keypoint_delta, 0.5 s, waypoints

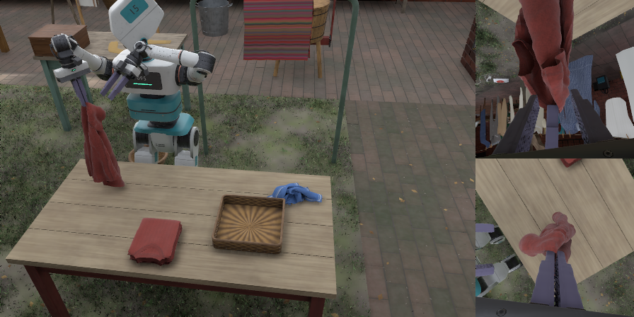R -679 833 1523, 13 99 -8, -75 5 -67, 3. L -600 833 1592, -57 54 -63, 74 0 -67, 50. Base. Camera 2106, -2 60 80, 100 3 0

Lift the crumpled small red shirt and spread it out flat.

R500500500504499503497500497 L455525474521502492512501481 B500500500
